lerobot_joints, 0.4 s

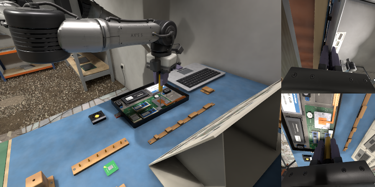R joints 85 33 -94 87 86 -82 -12, 584 -168 137, 0 0 -100, 92 -40 0, 16. L joints 53 43 -94 70 -121 -36 100, 639 231 12, 75 -66 0, 0 0 100, 5. Torso joints 295. Base. Camera 659 -672 406, -26 80 -54, 96 26 -7
{"right_j1.pos": 84.6, "right_j2.pos": 32.9, "right_j3.pos": -94.3, "right_j4.pos": 86.6, "right_j5.pos": 86.0, "right_j6.pos": -82.5, "right_j7.pos": -12.3, "right_grip.pos": 17, "left_j1.pos": 53.3, "left_j2.pos": 42.6, "left_j3.pos": -93.7, "left_j4.pos": 69.7, "left_j5.pos": -120.5, "left_j6.pos": -36.0, "left_j7.pos": 100.0, "left_grip.pos": 5, "t1.pos": 295.0, "forward.pos": 0.0, "left.pos": 0.0, "turn_left.pos": 0.0}

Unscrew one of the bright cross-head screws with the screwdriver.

{"right_j1.pos": 84.7, "right_j2.pos": 32.3, "right_j3.pos": -93.4, "right_j4.pos": 86.5, "right_j5.pos": 85.9, "right_j6.pos": -83.4, "right_j7.pos": 0.1, "right_grip.pos": 0, "left_j1.pos": 53.4, "left_j2.pos": 42.6, "left_j3.pos": -93.7, "left_j4.pos": 69.6, "left_j5.pos": -120.6, "left_j6.pos": -36.1, "left_j7.pos": 100.0, "left_grip.pos": 0, "t1.pos": 294.9, "forward.pos": -0.1, "left.pos": 0.1, "turn_left.pos": 0.0}
